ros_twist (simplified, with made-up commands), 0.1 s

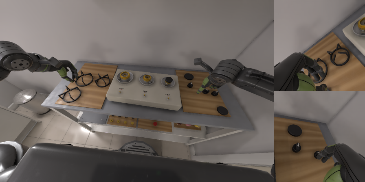R 455 -332 137, 2 2 -100, 71 -71 0, 69, tips 15 5 124, 23 89 125, 6 89 125, -10 40 66, -21 39 59. L 401 380 195, 0 0 -100, -100 -1 0, 13, tips 15 -33 124, 24 -61 125, 6 -61 125, -10 -40 66, -21 -39 59. Base. Camera 95 8 545, 59 6 -80, 10 -99 0

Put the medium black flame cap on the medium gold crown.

right_twist: {linear: {x: -0.113, y: -0.267, z: -0.080}, angular: {x: -0.03, y: 0.03, z: -0.10}}
right_gripper: {position: 0.070}
right_thumb: {thumb_x: 0.000, thumb_y: 0.000, thumb_z: 0.000}
right_index: {index_x: 0.000, index_y: 0.000, index_z: 0.000}
right_middle: {middle_x: 0.000, middle_y: 0.000, middle_z: 0.000}
right_ring: {ring_x: 0.000, ring_y: 0.000, ring_z: 0.000}
right_little: {little_x: 0.000, little_y: 0.000, little_z: 0.000}
left_twist: {linear: {x: 0.000, y: 0.000, z: 0.000}, angular: {x: 0.00, y: 0.00, z: 0.00}}
left_gripper: {position: 0.013}
left_thumb: {thumb_x: 0.000, thumb_y: 0.000, thumb_z: 0.000}
left_index: {index_x: 0.000, index_y: 0.000, index_z: 0.000}
left_middle: {middle_x: 0.000, middle_y: 0.000, middle_z: 0.000}
left_ring: {ring_x: 0.000, ring_y: 0.000, ring_z: 0.000}
left_little: {little_x: 0.000, little_y: 0.000, little_z: 0.000}
cmd_vel: {linear: {x: 0.000, y: 0.000}, angular: {z: 0.00}}
